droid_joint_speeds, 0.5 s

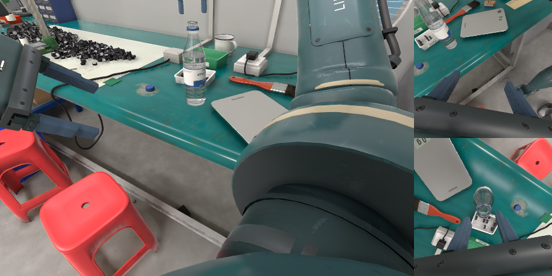R joints -30 140 23 49 -48 105 -152, 464 -497 263, 0 -1 -100, 63 77 -1, 46. L joints 117 9 -102 83 -27 51 -78, 404 -163 165, -22 -71 -67, -76 55 -33, 86. Torso joints 249. Camera 81 -66 341, 46 -59 -66, -79 -62 0

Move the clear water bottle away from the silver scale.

[0.05, -0.13, -0.05, 0.33, -0.05, -0.22, 0.14, 0.59, 0.00, 0.00, 0.00, 0.00, 0.00, 0.00, 0.00, 0.22, 0.000]
